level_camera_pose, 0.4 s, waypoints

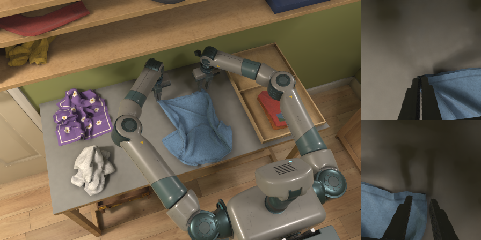R 109 1354 953, -5 100 4, 91 3 40, 33. L -124 1330 875, -2 100 7, 94 -1 34, 5. Base. Camera 2191, -1 87 49, 100 1 0
R527839488495600504591503540033 L469833469498600507594499534005 B500500500

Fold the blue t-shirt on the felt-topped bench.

R527840488495600504591503541033 L469833469498600507594500534006
